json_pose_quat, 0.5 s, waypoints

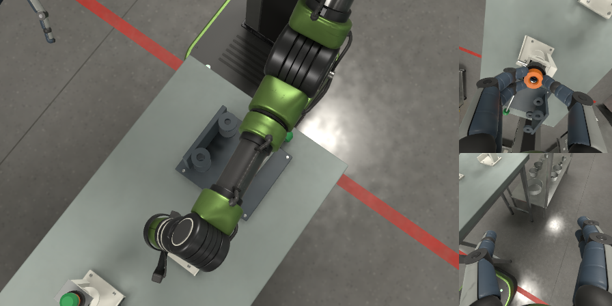R 544 -339 141, 70 36 -61, 47 -88 2, 126, tips 0 -75 146, 12 74 147, -12 74 147. L 699 238 187, -1 6 -100, 30 -95 -6, 19, tips 0 17 144, 12 -19 145, -12 -19 145. Base. Camera 690 358 1309, -17 -12 -98, -59 81 0
{"right": {"position": [0.544, -0.339, 0.141], "rotation": [0.099, -0.869, -0.223, -0.430], "gripper": 0.126, "thumb": [0.000, -0.075, 0.146], "index": [0.012, 0.074, 0.147], "middle": [-0.012, 0.074, 0.147]}, "left": {"position": [0.699, 0.238, 0.187], "rotation": [0.031, -0.988, -0.153, 0.001], "gripper": 0.019, "thumb": [0.000, 0.017, 0.144], "index": [0.012, -0.019, 0.145], "middle": [-0.012, -0.019, 0.145]}, "base": [0.000, 0.000, 0.000]}

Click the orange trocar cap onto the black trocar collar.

{"right": {"position": [0.548, -0.338, 0.140], "rotation": [0.098, -0.870, -0.223, -0.429]}, "left": {"position": [0.699, 0.239, 0.190], "rotation": [0.027, -0.988, -0.152, 0.005], "gripper": 0.004, "thumb": [0.000, -0.009, 0.131], "index": [0.012, 0.003, 0.137], "middle": [-0.012, 0.004, 0.137]}, "base": [0.000, 0.000, -0.001]}
